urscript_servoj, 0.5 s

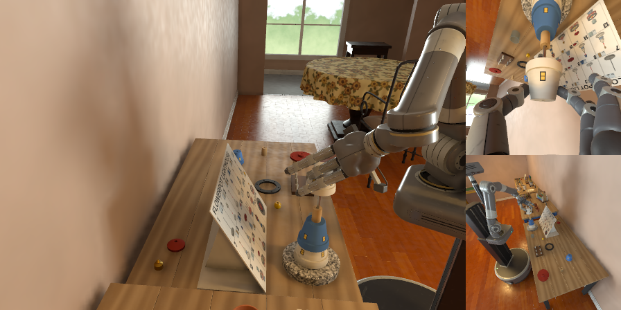R joints -47 13 38 110 -82 101 5, 319 383 328, 66 -29 -70, 40 91 0, 49, tips 0 -38 176, 30 94 176, 0 35 178, -30 99 175. Torso joints 644. Base. Camera 72 1185 759, 50 -75 -43, -83 -56 1
servoj([-0.8157, 0.2255, 0.6652, 1.9121, -1.4382, 1.7687, 0.0818])
rq_move(173)
set_thumb([0.000, -0.038, 0.176])
set_index([0.030, 0.094, 0.176])
set_middle([0.000, 0.035, 0.178])
set_ring([-0.030, 0.099, 0.175])
set_torso([0.644])
set_base([0.000, 0.000, 0.0000])

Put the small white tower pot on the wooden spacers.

servoj([-0.7851, 0.2810, 0.7110, 1.9562, -1.4644, 1.7317, 0.1823])
rq_move(198)
set_thumb([0.000, -0.025, 0.173])
set_index([0.030, 0.095, 0.176])
set_middle([0.000, 0.017, 0.173])
set_torso([0.645])
set_base([0.000, 0.000, -0.0001])
